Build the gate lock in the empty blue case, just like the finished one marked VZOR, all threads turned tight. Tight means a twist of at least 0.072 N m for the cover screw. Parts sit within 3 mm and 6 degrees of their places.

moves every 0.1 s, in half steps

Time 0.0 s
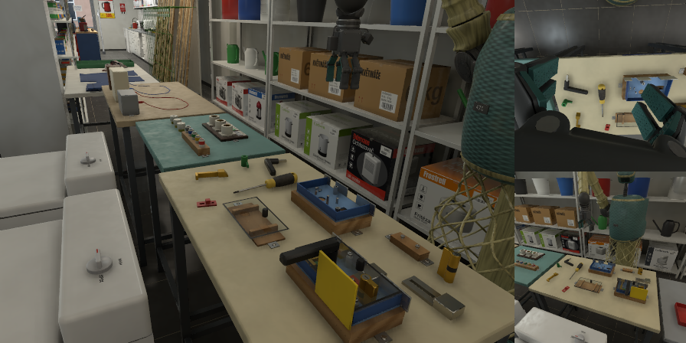C522 R561539507500600499512499401112e627415583

hold
B501500505
B502500519
R500500497 B504500537
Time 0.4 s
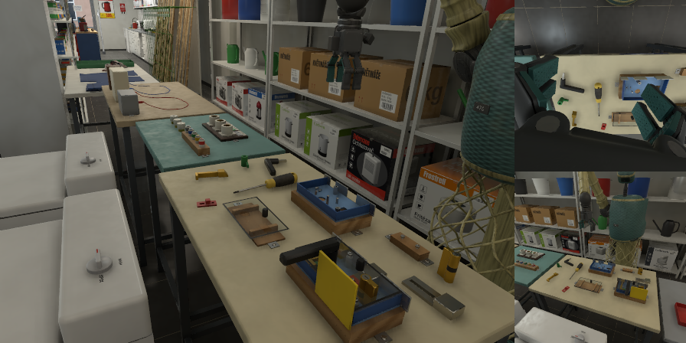C522 R562539501500600499516499401112e625415581

B506500552
R499500493 B507500561
B507500564
R501500499 B507500560
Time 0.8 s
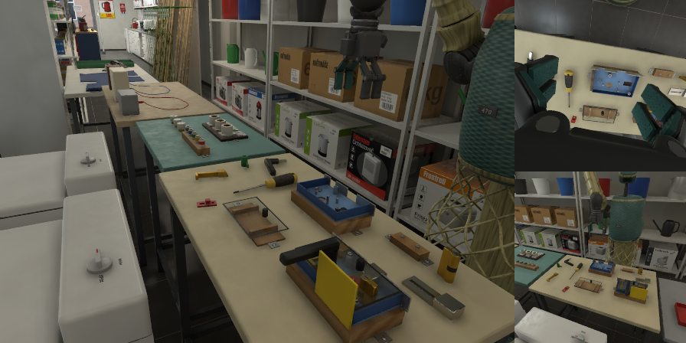C522 R564539472500600499533499406112e614415563

B506500549
B504500534
R501498504 B502500516
R501498507
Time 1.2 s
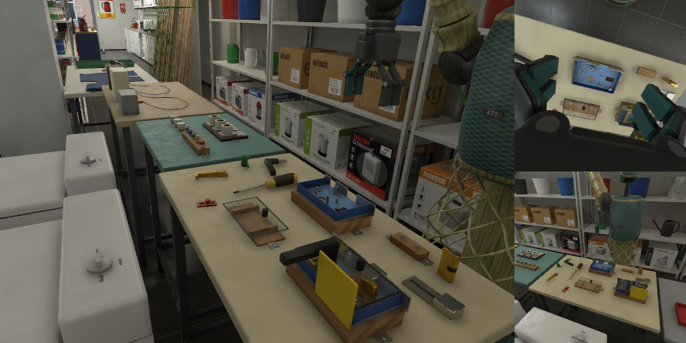C522 R568539459500600500541500409112e608415551

R500498506
hold
hold
hold
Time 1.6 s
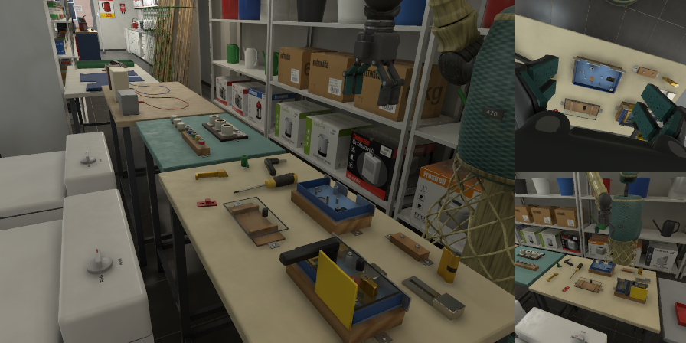C522 R567539460500600499541499409112e608415552

hold
hold
R500502497
R503504492496500499500
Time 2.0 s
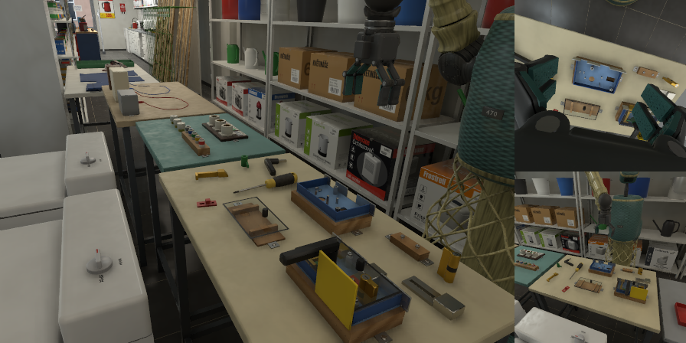C522 R567539459500600499541499409112e608415552

R507508482493500496500
R509512472490500496500e489508491
R510516462486502494500e489508486
R514520452483502491500e482514487
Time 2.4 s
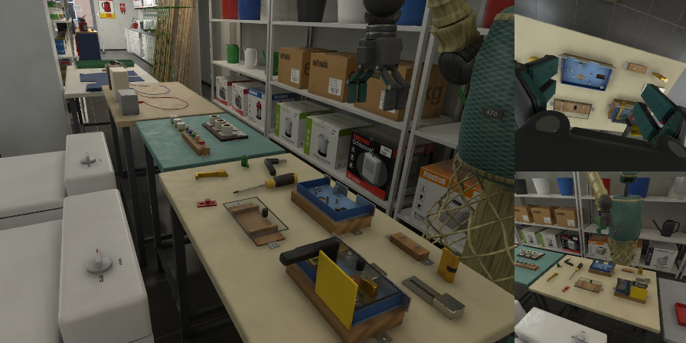C522 R570542453505599491540490409112e605416551

R517522443479502490500e475520489
R516522436476504490500e470522490
R517522429473506490500e466524489
R517522421469508489500e463528486
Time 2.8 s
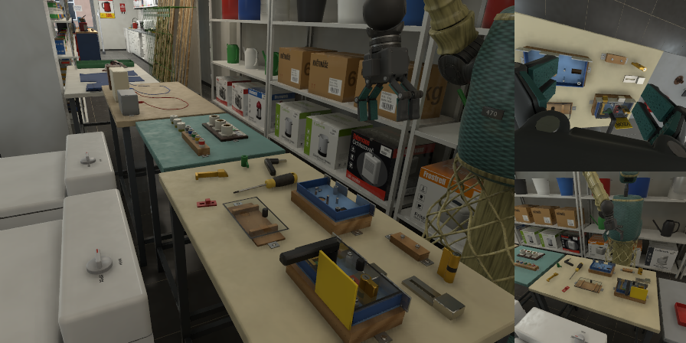C522 R573547438511596473535471411112e600421547

R514522415466510489500e459534484
R511522412466512489500e456538484
R507520411465516487500e455542483
R500518409463522489500e452546483
